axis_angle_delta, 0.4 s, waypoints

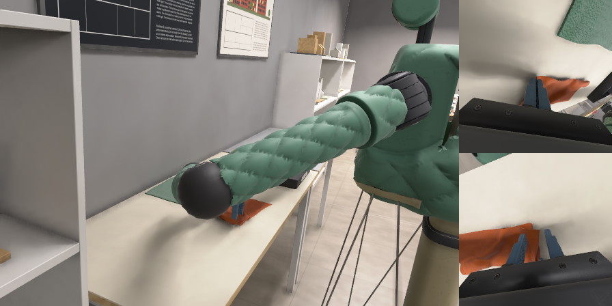R 530 187 54, 3 0 -100, -4 100 -1, 37. L 639 185 22, -10 -52 -85, 15 -85 50, 2. Base. Camera 5 1236 618, 47 -84 -28, -86 -50 8

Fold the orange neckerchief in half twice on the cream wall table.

right position: 0.0 0.4 -0.9; rotation: 0.67 -0.49 0.55 0.1
left position: 0.0 -0.1 0.0; gripper: 0.0
